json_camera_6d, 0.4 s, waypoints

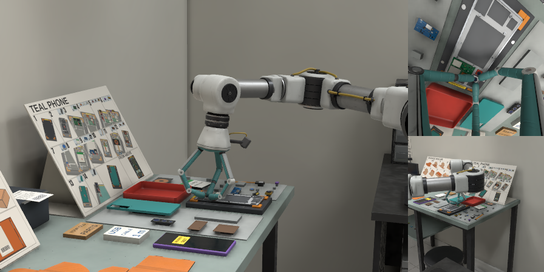R 5 176 1589, -12 98 13, -31 8 -95, 11, tips 0 -11 167, 11 6 167, -11 6 167. Base. Camera 476, 0 -98 -19
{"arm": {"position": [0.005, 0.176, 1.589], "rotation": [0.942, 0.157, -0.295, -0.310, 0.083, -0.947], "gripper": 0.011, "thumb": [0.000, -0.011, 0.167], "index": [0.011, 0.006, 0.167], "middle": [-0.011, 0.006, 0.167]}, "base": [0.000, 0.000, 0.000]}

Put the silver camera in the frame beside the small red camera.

{"arm": {"position": [0.010, 0.178, 1.590], "rotation": [0.948, 0.124, -0.292, -0.307, 0.118, -0.944], "gripper": 0.000, "thumb": [0.000, -0.005, 0.163], "index": [0.000, 0.000, 0.161], "middle": [0.001, 0.001, 0.160]}, "base": [0.000, 0.000, 0.000]}
